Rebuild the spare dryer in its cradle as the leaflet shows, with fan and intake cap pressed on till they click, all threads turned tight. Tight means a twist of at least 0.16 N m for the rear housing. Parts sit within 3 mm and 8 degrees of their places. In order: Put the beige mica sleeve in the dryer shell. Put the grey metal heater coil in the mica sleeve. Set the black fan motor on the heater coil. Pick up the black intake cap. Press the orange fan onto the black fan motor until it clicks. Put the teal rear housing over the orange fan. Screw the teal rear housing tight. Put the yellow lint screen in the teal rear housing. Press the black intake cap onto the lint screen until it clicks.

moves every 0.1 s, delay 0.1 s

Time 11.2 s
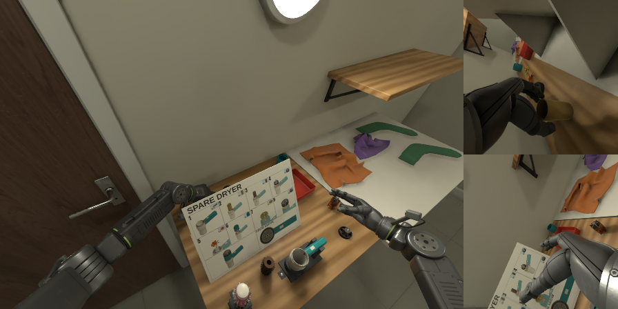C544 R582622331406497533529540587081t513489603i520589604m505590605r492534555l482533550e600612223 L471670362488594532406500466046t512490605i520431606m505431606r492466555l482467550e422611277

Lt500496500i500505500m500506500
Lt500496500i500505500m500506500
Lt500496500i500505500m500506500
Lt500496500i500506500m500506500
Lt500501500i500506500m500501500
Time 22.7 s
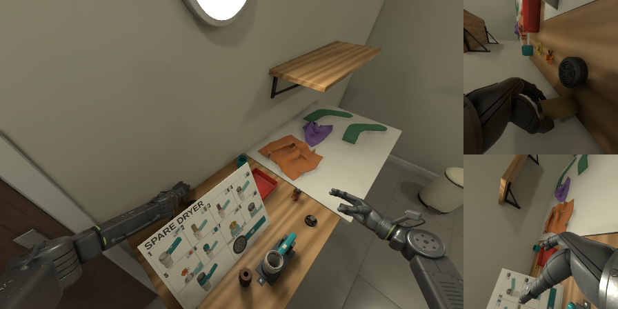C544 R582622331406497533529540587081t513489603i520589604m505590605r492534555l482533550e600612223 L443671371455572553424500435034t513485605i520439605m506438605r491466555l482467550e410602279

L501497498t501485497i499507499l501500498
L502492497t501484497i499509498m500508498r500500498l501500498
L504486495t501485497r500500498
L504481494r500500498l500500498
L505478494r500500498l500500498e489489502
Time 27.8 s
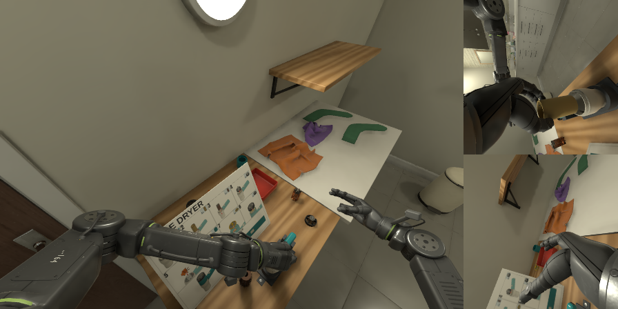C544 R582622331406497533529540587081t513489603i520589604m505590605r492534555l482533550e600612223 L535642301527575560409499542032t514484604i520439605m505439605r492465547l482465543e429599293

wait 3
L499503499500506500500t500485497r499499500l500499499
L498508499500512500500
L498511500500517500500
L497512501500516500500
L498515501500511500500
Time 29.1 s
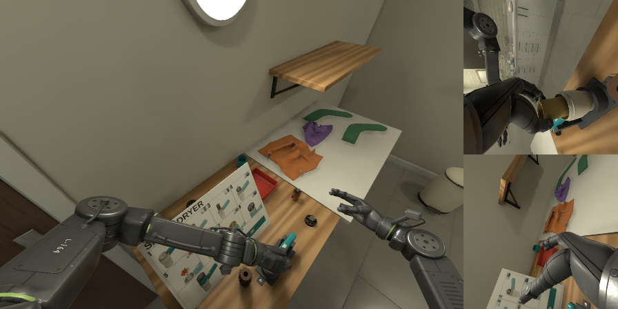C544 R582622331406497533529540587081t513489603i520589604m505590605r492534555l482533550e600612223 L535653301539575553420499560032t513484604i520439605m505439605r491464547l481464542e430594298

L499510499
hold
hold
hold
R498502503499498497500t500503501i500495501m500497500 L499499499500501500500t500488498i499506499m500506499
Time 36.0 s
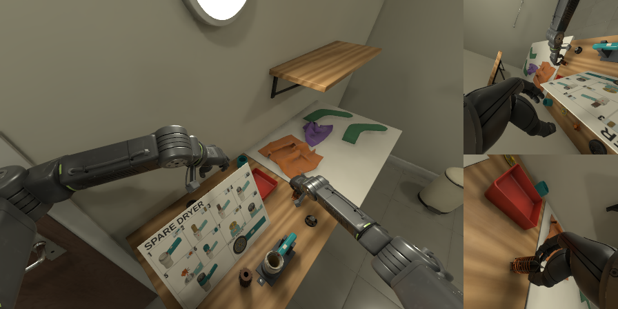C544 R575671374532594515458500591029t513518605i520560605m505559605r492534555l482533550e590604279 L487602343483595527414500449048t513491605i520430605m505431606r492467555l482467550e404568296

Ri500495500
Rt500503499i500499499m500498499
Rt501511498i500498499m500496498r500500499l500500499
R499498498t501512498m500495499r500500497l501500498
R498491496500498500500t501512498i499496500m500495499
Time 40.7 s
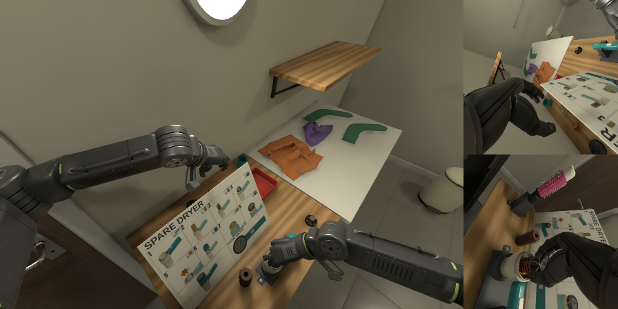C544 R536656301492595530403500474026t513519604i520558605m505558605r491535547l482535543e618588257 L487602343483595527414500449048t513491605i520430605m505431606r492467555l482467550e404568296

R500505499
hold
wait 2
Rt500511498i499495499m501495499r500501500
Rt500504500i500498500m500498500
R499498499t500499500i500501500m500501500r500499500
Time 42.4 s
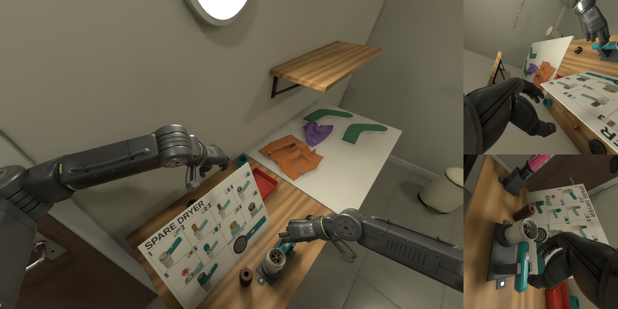C544 R556655320499595531400499498040t512513605i519565605m505566606r492534552l481533547e621583256 L487602343483595527414500449048t513491605i520430605m505431606r492467555l482467550e404568296

R542513541500521499500m500499500
R540519539500520499500r500500502l500500501
R538524536500519500500l500500501
R536524532499517500500l500500501e487513513
R533521527500514500500l500500501
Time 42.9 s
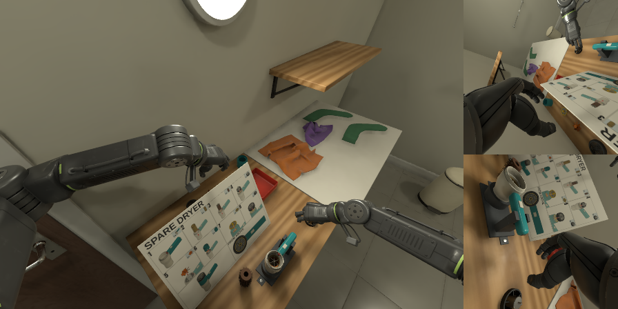C544 R573662336507596529403500525039t512513605i520565605m505565606r492534555l482533548e619586259 L487602343483595527414500449048t513491605i520430605m505431606r492467555l482467550e404568296

R528517522500511499500l500500501
R522514516500509499500
R514512510
R508510505500503499500
R503507502
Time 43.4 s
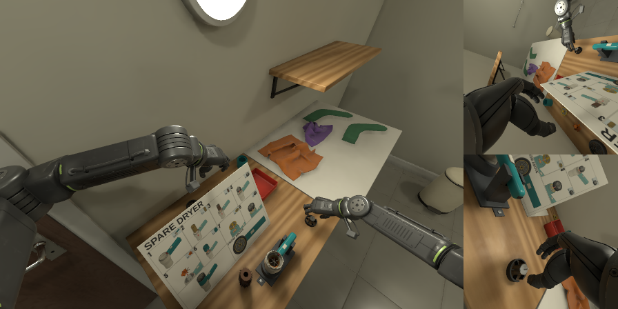C544 R585670346511596526409500541039t512513605i520565605m505565606r492534555l482533549e613592263 L487603343483595527414500449048t513491605i520430605m505431606r492467555l482467550e404568296

hold
hold
hold
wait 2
R498499499
hold
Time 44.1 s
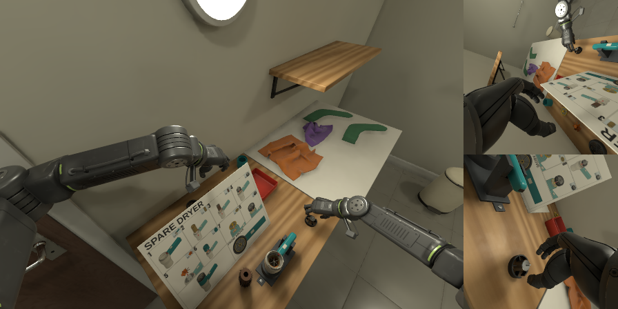C544 R585672346512596526409500542039t512513605i520565605m505565606r492534555l482533549e613592264 L487603343483595527414500449048t513491605i520430605m505431606r492467555l482467550e404568296

hold
hold
R499505499t500503500i500497500m500497500
R499511498t501504500i500498500m500498500
R499516498t501509499i500496500m500496499r500500499l501500499
R499517498t500501500i500499500m500499500r500499501l501500501
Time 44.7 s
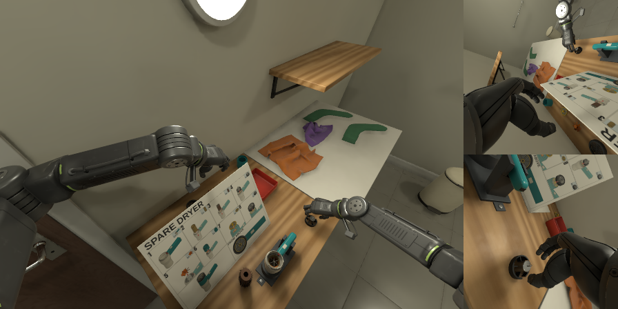C544 R585673346512596526409500541036t512515605i520564605m505563606r492534555l482533549e612594264 L487603343483595527414500449048t513491605i520430605m505431606r492467555l482467550e404568296

R499515499t500506499i500496499m500496499r500499500l501500500
R499513499t500498500i500499500m501500500r500500501l500500501
hold
hold
hold
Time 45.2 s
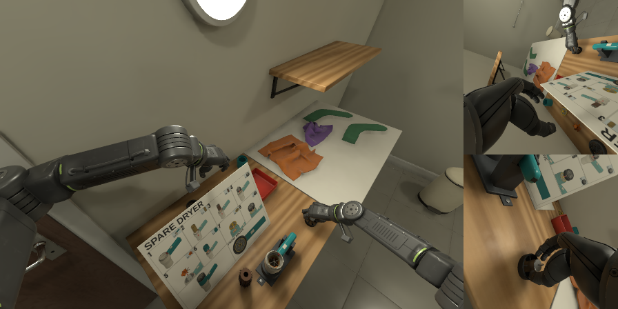C544 R585680346512596526409500541030t513519604i520561605m506561605r492534556l482533550e608598265 L487603343483595527414500449048t513491605i520430605m505431606r492467555l482467550e404568296

hold
Rt500504500i500495500m500495500
hold
Rt500504500i500494500
Rt500504500i500494500m500495500
Rt500504500i500494500m500495500
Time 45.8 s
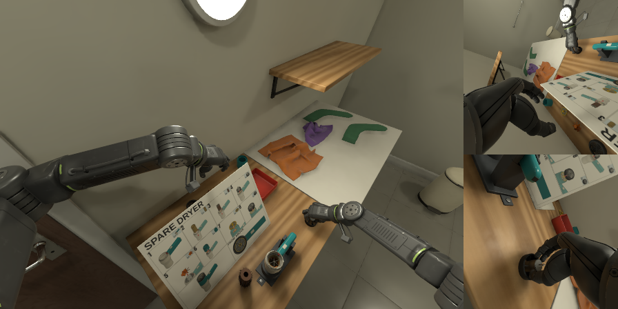C544 R585680346512596526409500541021t513522604i520555606m506556605r492534556l482533550e608598265 L487603343483595527414500449048t513491605i520430605m505431606r492467555l482467550e404568296

Ri500494500
Rt499500500i500498500m499500500
Rt500507498i499496499m499498499r500500499l500500499
Rt501515495i499494497m499495497r500500497l500500498
Rt502519494i498492497m500492497l501500498
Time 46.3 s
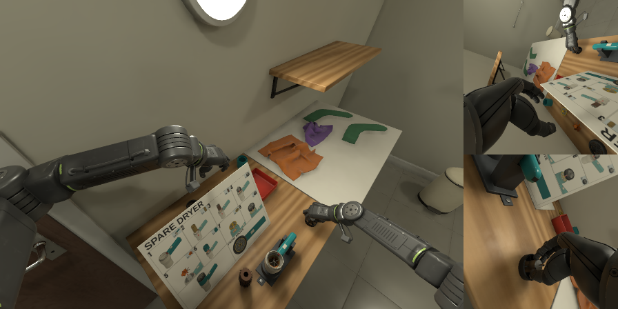C544 R585680346512596526409500541016t512524604i520552606m505554605r492534555l482533549e608598265 L487603343483595527414500449048t513491605i520430605m505431606r492467555l482467550e404568296

R499495499t502517495l501500498
R498487498i498490497m500491497r500500498l501500498
R495477494500499500500r500500498
R489468488500497500500r500500498l500500498
R481461481500496501500r500500498l500500498 L499499498
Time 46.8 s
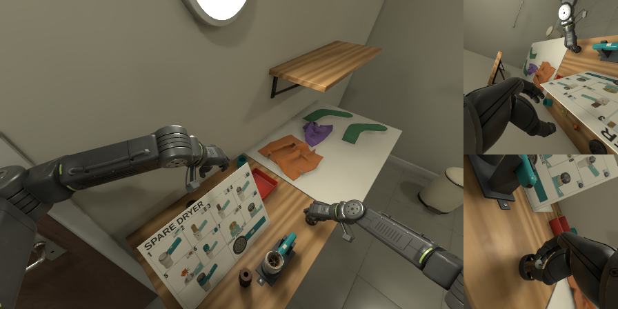C544 R583674344512596526409500540015t512525604i520551606m505553605r492534551l483533546e612594263 L487603343483595527414500449048t513491605i520430605m505431606r492467555l482467550e404568296

R475456475500494501500e525469488
R469456470500493501500m500492497r500500498l500500498
R465458466500493500500
R461462464499492501500
R458467462499492501500r500501498l500501499
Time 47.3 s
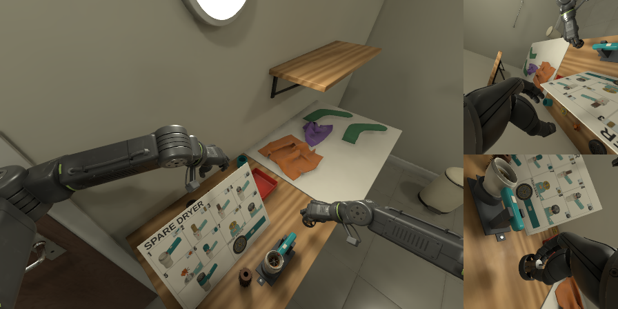C544 R572658334510596528406500533015t512524604i520551606m506553605r492534549l482533544e620583258 L487602343483595527414500449048t513491605i520430605m505431606r492467555l482467550e404568296

R456473460499492501500
R454480459500493500500
R453486458500493500500t503517495r500501499l500501499
R453491459500493501500
R455496461499494501500
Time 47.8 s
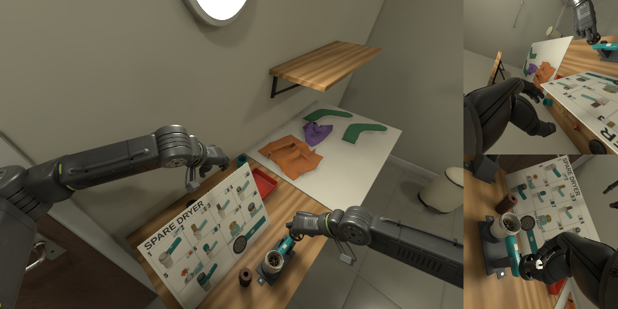C544 R553648317507596528403500522015t513524604i520551606m506553605r492535547l482534543e624578254 L487602343483595527414500449048t513491605i520430605m505431606r492467555l482467550e404568296

R460500465499495501500
R466503470
R472505476500497500500
R479506482
R487508488
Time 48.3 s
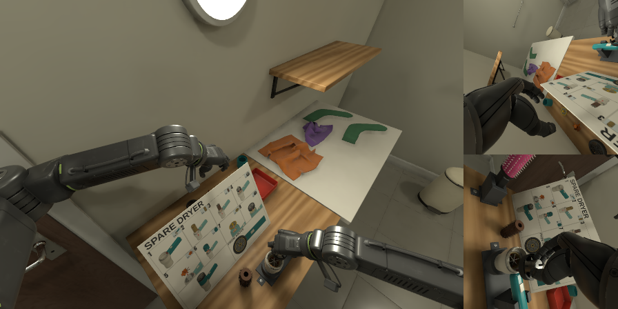C544 R538649304505596528401500516015t513524604i520551606m506553605r492535547l482535542e621585253 L487602343483595527414500449048t513491605i520430605m505431606r492467555l482467550e404568296

R493507493500499501500
hold
hold
hold
hold
R500500499
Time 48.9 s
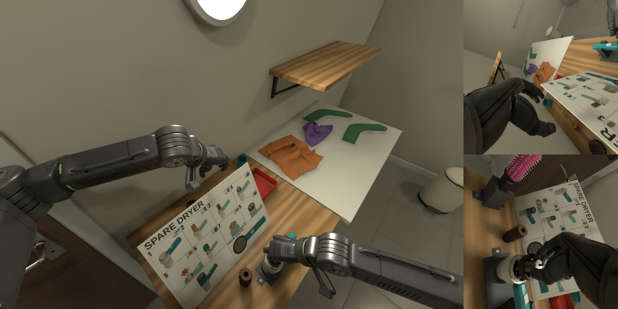C544 R535651301503596528401499515015t513524604i520551606m506553605r492535547l482535542e619589253 L487602343483595527414500449048t513491605i520430605m505431606r492467555l482467550e404568296

R500501498498501500500
R500503498
R500505498
R500506499
R500506499
R499506499
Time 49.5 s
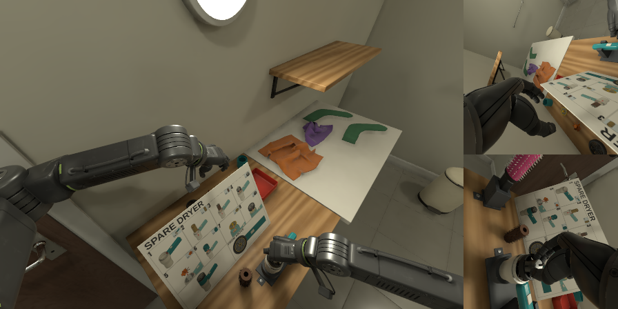C544 R536653301503597526401499516015t513524604i520551606m506553605r492535547l482535542e619589253 L487602343483595527414500449048t513491605i520430605m505431606r492467555l482467550e404568296

R500507499
R500507499
R500506499
R499506499t501517494i499491497r499501500
R499506499
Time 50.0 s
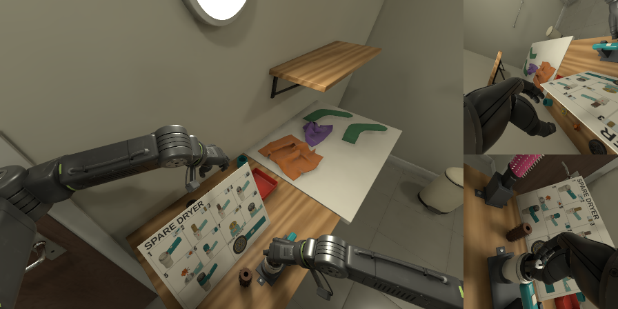C544 R536656301503596526401499516015t513524604i520551606m506553605r492535547l482535542e618591252 L487602343483595527414500449048t513491605i520430605m505431606r492467555l482467550e404568296

R499507498
R499505498
hold
R500499499
hold
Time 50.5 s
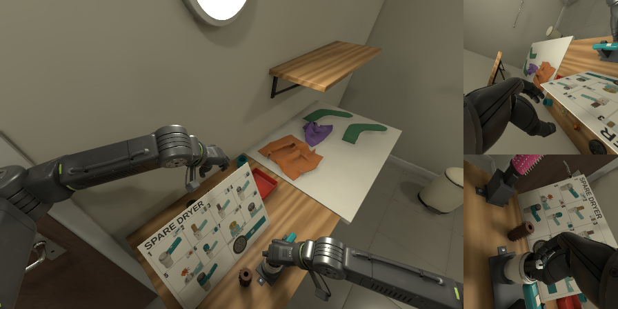C544 R535658301503596526401499516015t513524604i520551605m506553605r491536547l482535542e617592252 L487602343483595527414500449048t513491605i520430605m505431606r492467555l482467550e404568296

hold
hold
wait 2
R500500499500501500500t502514496i499493498m499494498 L493508503t500502500i500497500m500497500
Rt501505499i499497499m500498499 L487517509500501500500t500508500i500492500m500492500
R499499499t500499500i500501500m500501500 L479528515t500513500i500487500m500487500
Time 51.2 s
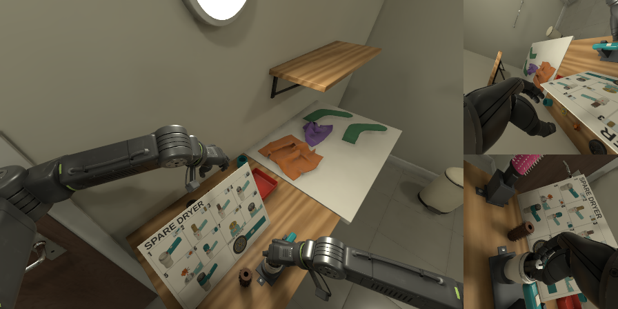C544 R536658301503596526401499516015t513524604i520551606m505553605r491536547l482535542e618591252 L487603344484595527414500449049t513492605i520430605m505430606r492467555l482467550e404568296

R499497499t500499500i500501500 L474536519i500489500m500489500
R499488499t500498500i500502500m500502500 L469542522500502499500
R500479500t500498500i500502500m500502500 L468546524
R501473504501504500500t500495500i500506500m500505500r500500501l500500501 L468548523500502499500
R502472509501509499500t500494500i500509500m500507500r500498503l501498502 L470551522500502500500
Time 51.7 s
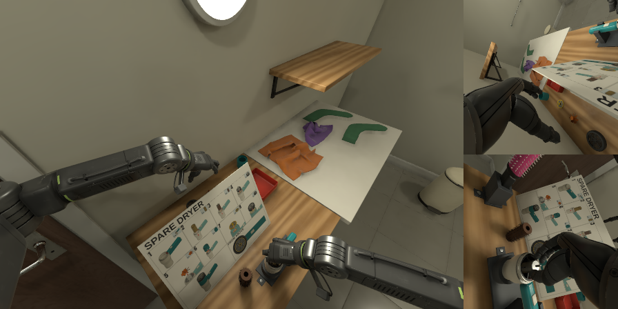C544 R536654301504596526401499517021t513521604i520554606m505556605r491536547l482535542e619589252 L475621353485595527412500452075t513505605i520416606m505417606r492467555l482467550e399574289

R504476515501514499500t500496500r500498505l500499503 L472553519500503500500
R505480520502518499500r500500504l501499505 L474555517
R506483522502520499500r500500502l500499504 L477557514500502500500
R506485523503520499500r500500502 L481559511500502500500e513517502
R506486523503519499500l500499502 L485559507500502499500
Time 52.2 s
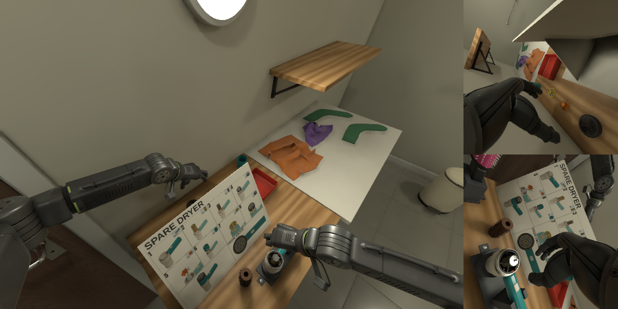C544 R538644309511596526408500539033t512517604i520562606m505562605r491535552l482533548e618591253 L463645362486595527411500455076t513505605i520416606m505417606r492467555l482467550e401582288

R506487523502519499500r500500502 L487558504500502500500
R505488522502517498500r500500502 L490553501
R505489521502515498500l501501501 L493547499500501500500
R505490519502512498500 L495540498
R505491516501510499500 L496533498
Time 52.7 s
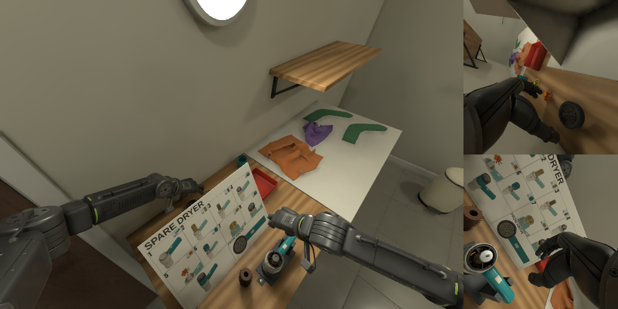C544 R541639319520595525421500562033t512517604i520562606m505562605r491534555l482533550e614595256 L458668363487596526410500457076t513505605i520416606m505417606r492467555l482467550e409591288

R503494511r500499501 L498524499
L499516499500501500500
L500509498
R500499499
hold
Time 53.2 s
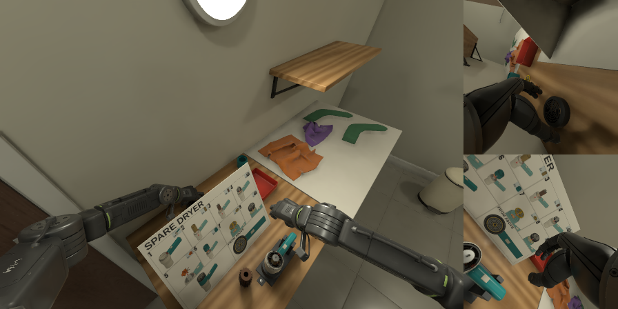C544 R542637323522595524426501567033t512517604i520562606m505562605r491534556l482533550e613596257 L458677363488596526409500458076t513505605i520416606m505417606r492467555l482467550e413595288

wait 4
R500500499
hold
hold
L500505499t500496500i500504500m500504500
L500512499t500495501i500502501m500502500
L500516499t500499500i500501500m500501500
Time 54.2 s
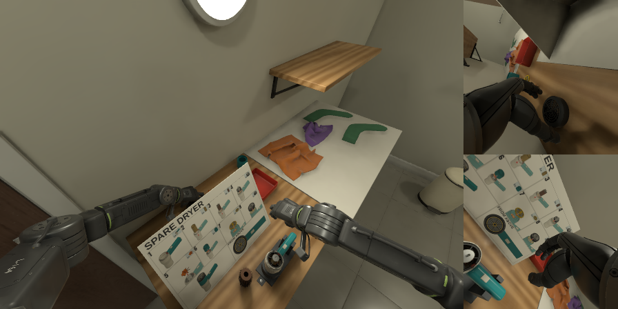C544 R542637323522595524426501567033t512517604i520562606m505562605r491533556l482533550e613596257 L458679363488596526409500458072t513503605i520419606m505419606r492467555l482467550e415596288

L500515499t500499500m500501500
L500510499t500493501i500504500m500503500r500500499l501500499
Lt500499499i500502499m500501499r500499500l501500500
Lt500497500i500501500m500502500
Lt500503499m500499500r500500501l500500501
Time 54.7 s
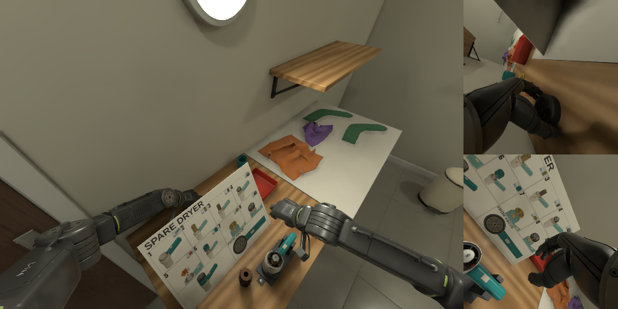C544 R542637323522595524426501567033t512517604i520562606m505562605r491533556l482533550e613596257 L457684363488596526409500458064t513498605i520421606m505421605r492466555l482467549e418599287

Li500499500
hold
hold
Lt500501500
L501498498
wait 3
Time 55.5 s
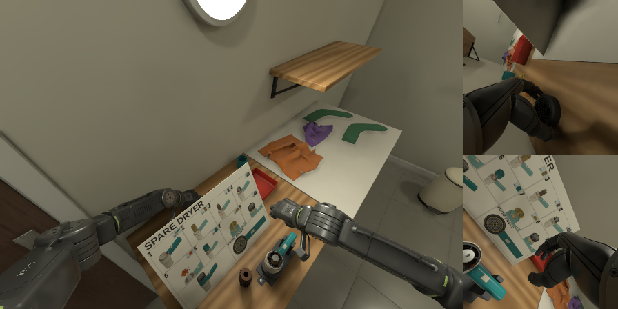C544 R542637323522595524426501567033t512517604i520562606m505562605r491533556l482533550e613596257 L458684363488596526409500458068t513501605i520420606m505420605r492466556l482467550e418599287

Lt500497500i500502500m500502500
Lt500495500i500504500m500505500
Li500504500
Lt500496500i500504500m500505500
Lt500495500i500504500m500505500
Li500504500m500505500
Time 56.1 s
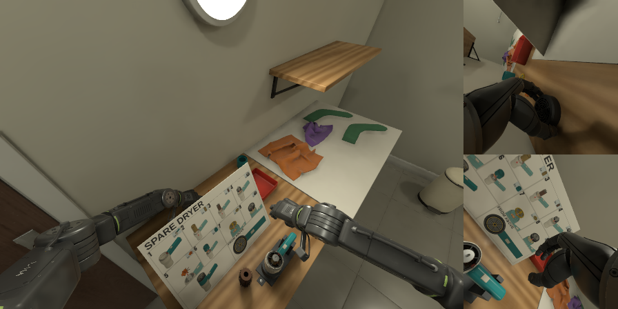C544 R542637323522595524426501567033t512517604i520562606m505562605r491533556l482533550e613596257 L458684363488596526409500458056t513495605i520426606m505427606r492466556l482467550e418599287

Lt500499500i500504500m500502500
Lt500501500i500504500m501500500
L500499499t500493500i500502500m500503499r500500499l500500499
Lt501485499i500504500m500506499r500500497l500500498
L500498499t501478498i499507500m500509498
L500490499t501481499l501500498
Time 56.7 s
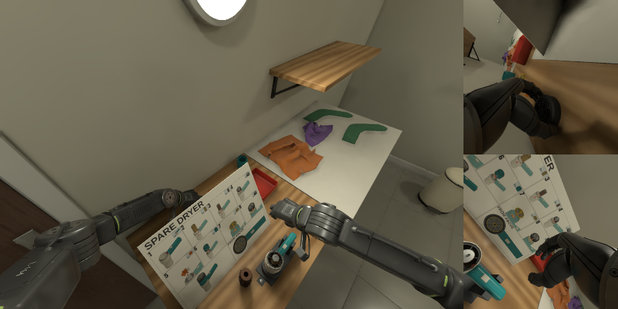C544 R542637323522595524426501567033t512517604i520562606m505562605r491533556l482533550e613596257 L458684363488596526409500458053t513494604i520428605m505428605r492466554l482467549e418599287

L500481499t501480498i499510499m500511498r500500498l501500498
L499468498501499500500r500500498e477477505
L499459496r500500498l500500498
L499448493500498500500
L500442490500497500500t500481498r500500498l500500498
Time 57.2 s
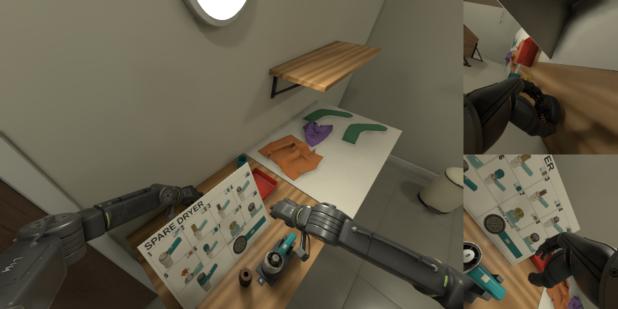C544 R542637323522595524426501567033t512517604i520562606m505562605r491533556l482533550e613596257 L458672363487595527410500457052t513493605i520428605m505428605r492467551l483467546e408590288

L500438488500496500500
L501437486500495500500
L502437484500494500500r500499498l500499498
L503437482500493500500
L504438481500492500500
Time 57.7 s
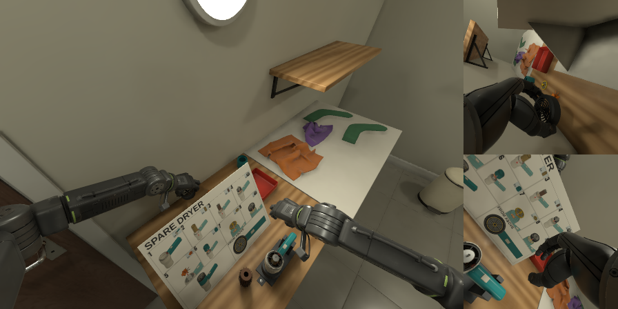C544 R542637323522595524426501567033t512517604i520562606m505562605r491533556l482533550e613596257 L458646358485595526413500451052t513493605i520428605m505428605r492466549l482466544e395579283

L505438481501492500500
L506439480501491501500i499509500r499499499l500499499
L506441480501490501500e491480498
L506446480500490501500e494480501
L506451482500491501500
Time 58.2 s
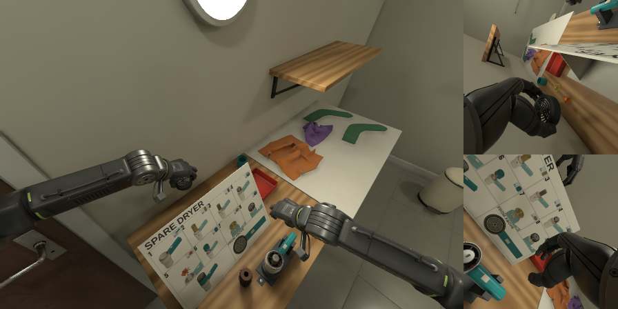C544 R542637323522595524426501567033t512517604i520562606m505562605r491533556l482533550e613596258 L460620350481595526420501440052t513493605i520428605m505428605r492465547l482465542e390571281

L505458484500493500500
L504465487500495500500
L503473490500496500500
L502481492500497501500
L501488495
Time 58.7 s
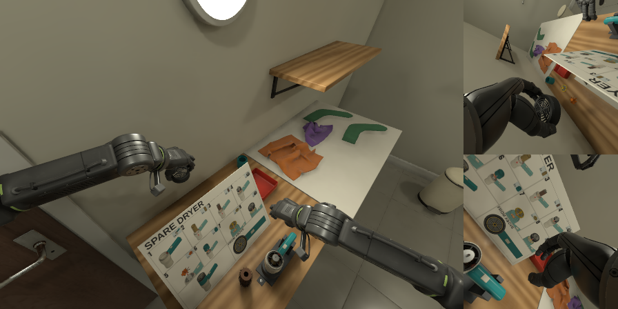C544 R542637323522595524426501567033t512517604i520562606m505562605r491533556l482533550e613596258 L462604344479595524426501432052t513493605i520428605m505428605r491465547l482465542e389566281

hold
hold
hold
hold
B499498503
B498495508
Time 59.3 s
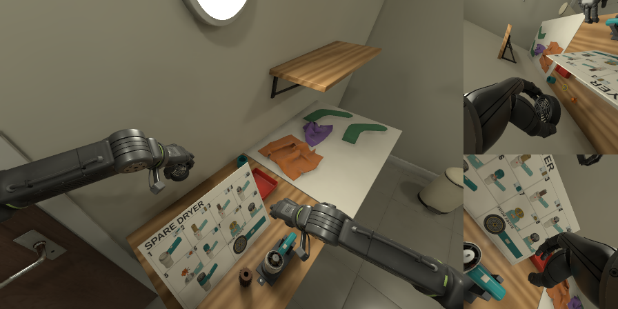C544 R542637323522595524426501567033t512517604i520562606m505562605r491533556l482533550e613596257 L462602343478594524427500432052t513493605i520428605m505428605r491465547l482465542e389565281

R501500498 B497490515
B496486521
B495482527
B494478532
B494474538
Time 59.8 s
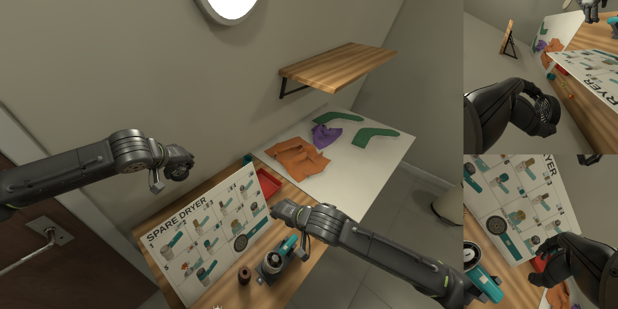C544 R542637323522595524426501567033t512517604i520562606m505562605r491533556l482533550e614596257 L462602343478594524427500432052t513493605i520428605m505428605r491465547l482465542e389565281

B493471543
B492468549
R501499499 B490464554
Lt502481498m500511499r500499500 B490461559
B490458563
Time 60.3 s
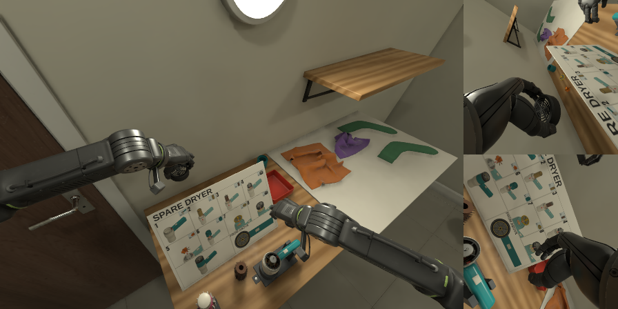C544 R542637323522595524426501567033t512517604i520562606m505562605r491533556l482533550e614596257 L462602343478594524427500432052t513493605i520428605m505428605r491465547l482465542e389565281

B489455567
B488452571
B488450574
B488448577
B488446580
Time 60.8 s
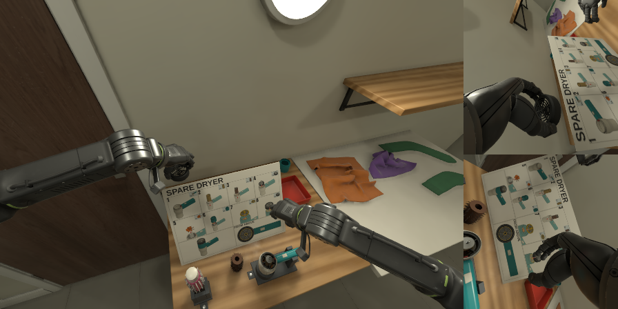C544 R542637323522595524426501567033t512517604i520562606m505562605r491533556l482533550e612596255 L462602343478594524427500432052t514493605i520428605m505428606r492464547l482465542e388565286

B488445582
B488444584
B487442585
B487441586
Lt500481497 B487442587
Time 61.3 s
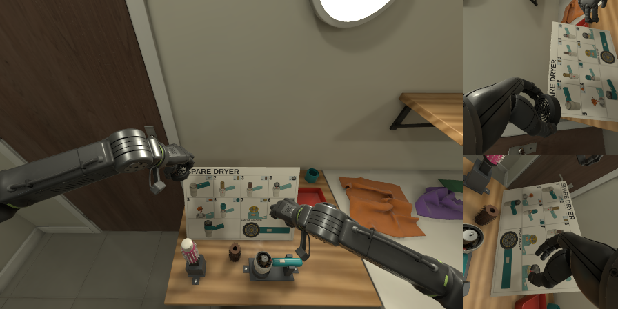C544 R542637323522595524426501567033t512517604i520562606m505562605r491533556l482533550e613596258 L462602343478594524427500432052t514493605i520428605m505428606r492464547l482465542e389565282

B487442587
B487442587
B487442586
B487443584
B487444583
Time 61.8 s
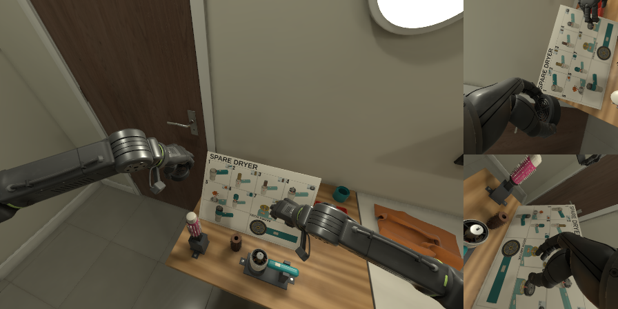C544 R542637323522595524426501567033t512517604i520562606m505562605r491533556l482533550e613596258 L462602344478594524427500432052t513493604i520428605m505428606r492464547l482465542e389565282

B488445581
B488447578
B488450575
B489452572
B490454569
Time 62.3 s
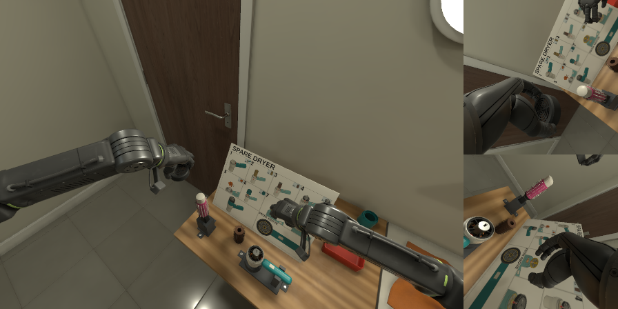C544 R542637323522595524426501567033t512517604i520562606m505562605r491533556l482533550e613596258 L462602344478594524427500432052t513493604i520428605m505428606r492464547l482465542e389565282

B490457565
B490460560
B490463555
B491466550
B492469545
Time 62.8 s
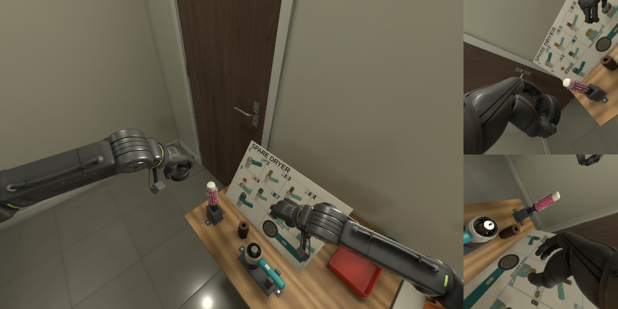C544 R542637323522595524426501567033t512517604i520562606m505562605r491533556l482533550e613596258 L462602343478594524427500432052t513493604i520428605m505428606r492464547l482465542e389565282

B493473540
B494477535
B495481529
B496485523
B497489517
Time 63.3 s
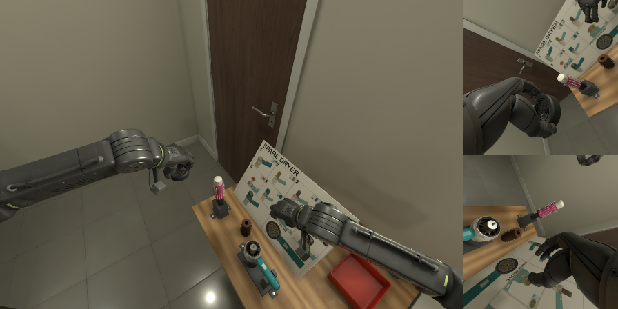C544 R542637323522595524426500567033t512517604i520562606m505562605r491533556l482533550e613596258 L462602343477594524427500432052t513493604i520428605m505428606r492464547l482465542e388565282

B498493511
hold
Lt499481498
hold
hold
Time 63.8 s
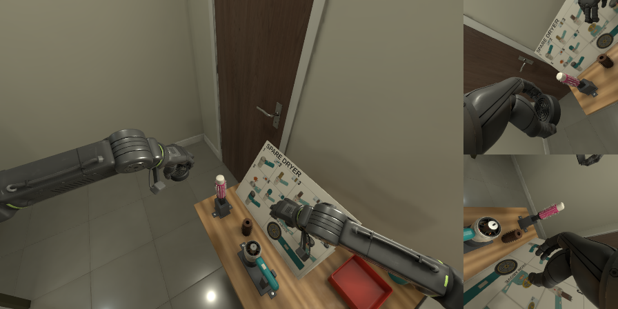C544 R542637323522595524426501567033t512517604i520562606m505562605r491533556l482533550e613596257 L462602343478594524427500432052t512493604i520428605m505428606r492464547l482465542e389565282

hold
hold
R507490501501503500500 Lt502480498
R514479504501506499500
R525468508502511498500
